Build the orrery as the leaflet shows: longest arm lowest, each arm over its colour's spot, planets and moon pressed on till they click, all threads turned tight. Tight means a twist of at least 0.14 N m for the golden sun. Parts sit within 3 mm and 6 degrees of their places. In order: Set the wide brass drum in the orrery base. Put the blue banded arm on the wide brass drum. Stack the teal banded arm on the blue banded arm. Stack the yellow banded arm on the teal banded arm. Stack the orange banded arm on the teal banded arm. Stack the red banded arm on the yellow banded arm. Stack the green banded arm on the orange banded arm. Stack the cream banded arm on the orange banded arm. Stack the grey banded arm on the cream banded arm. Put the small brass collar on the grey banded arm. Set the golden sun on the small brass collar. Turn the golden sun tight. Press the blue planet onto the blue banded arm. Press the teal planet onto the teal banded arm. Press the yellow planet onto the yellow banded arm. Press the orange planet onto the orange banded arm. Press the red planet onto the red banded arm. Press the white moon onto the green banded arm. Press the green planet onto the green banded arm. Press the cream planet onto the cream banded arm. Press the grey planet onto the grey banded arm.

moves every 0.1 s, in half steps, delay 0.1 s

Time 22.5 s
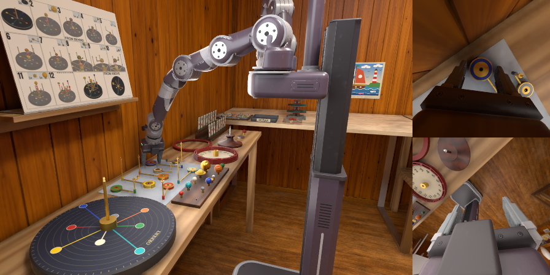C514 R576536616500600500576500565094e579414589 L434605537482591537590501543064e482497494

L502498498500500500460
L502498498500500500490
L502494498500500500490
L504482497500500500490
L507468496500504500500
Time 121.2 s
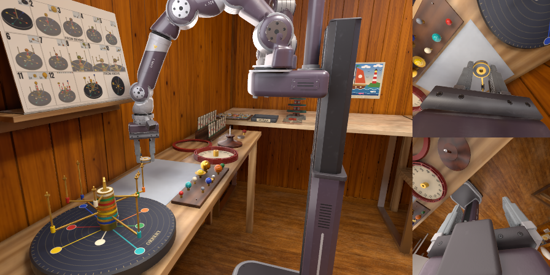C514 R576536616500600500576500565094e579415587 L446575457500600500404500473036e481457456

L477464398498524500500
L479466398498524500500
L481466398498524500500
L479464398498524500500
L479464398498524500500
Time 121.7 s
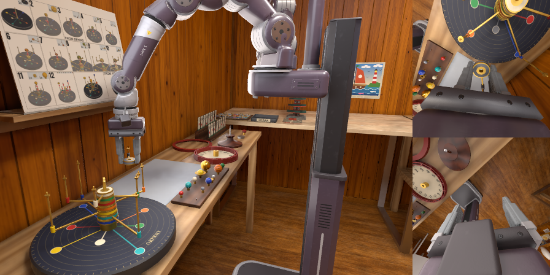C514 R576536616500600500576500565094e579415587 L441566430500600500400500495036e482453440

L480466400498522500500
L481468404498522500500
L486478419498520500500
L490490439500516500500
L495508464500512500500
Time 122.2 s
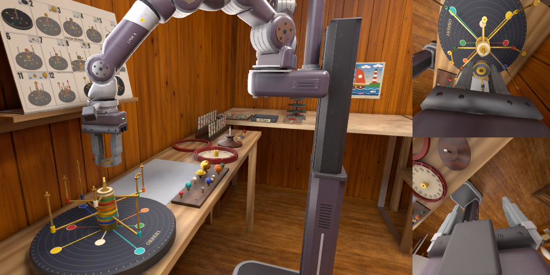C514 R576536616500600500576500565094e579415587 L435558404500600500401500516036e483455426

L497522484498508502500
L499516496
L502504500
hold
hold
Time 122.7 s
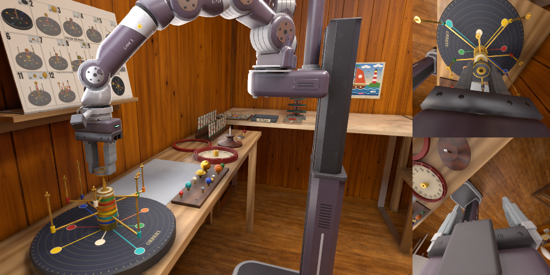C514 R576536616500600500576500565094e579415587 L434561399500600500403500522036e483460423

hold
L502496502
L503496504
hold
hold
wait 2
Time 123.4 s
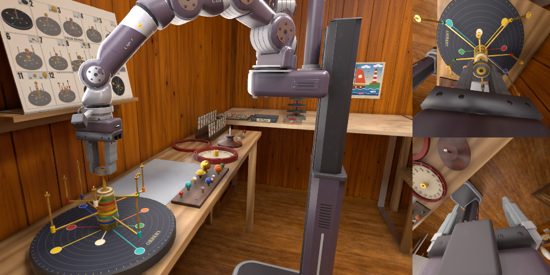C514 R576536616500600500576500565094e579415587 L434561400499600500403500522036e483459423

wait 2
L504508499
L504518499
L502520500
L500518500
L500518500
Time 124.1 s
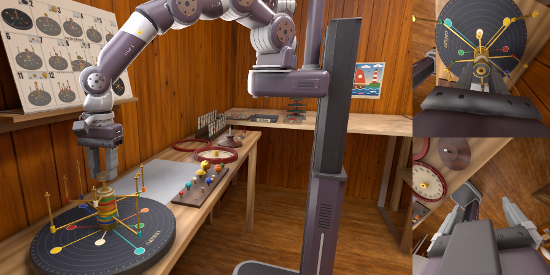C514 R576536616500600500576500565094e579415587 L435565400500600500403500522036e482462423

L502518502
L502516502
L502516500
L504518499
L504516499
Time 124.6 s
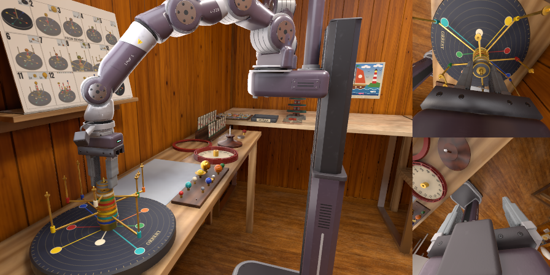C514 R576536616500600500576500565094e579415587 L434571400499600500403500522036e482467423

L502510502
hold
hold
hold
L504502499500500500512
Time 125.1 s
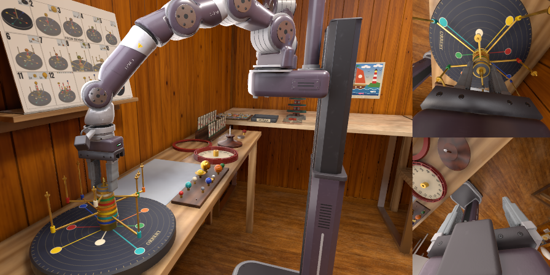C514 R576536616500600500576500565094e579415587 L434573400499600500403500522036e481469423

hold
L502500500
hold
L502494502
L502476502
L505454503e510470508
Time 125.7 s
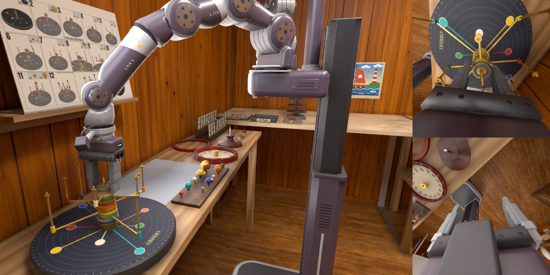C514 R576536616500600500576500565094e579415587 L435573400500600500403500522048e481469423

Re499502494 L513436512e515446511
L521430522500502500500
L532446536500504498500
L545470550502506498497
L555496562502508500500
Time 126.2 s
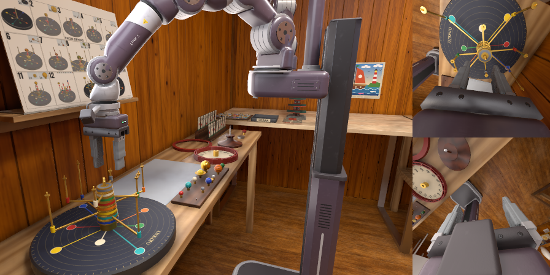C514 R576536616500600501576500565094e579415586 L438559404499600499403500524048e485454426

L564516573502508500500
L567526578500508498500
L569528580500508498496
L569528580502508500500
L569528578502508500500
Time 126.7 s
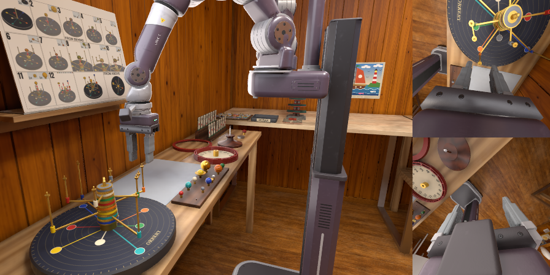C514 R576536616500600500576500565094e579415586 L455563424500600499405500531041e490446436

L567530578502508500500
L567530578502510500497
L567530578502510500500
L567530578502508500500
Re500500502 L567530578500508500500e516518558
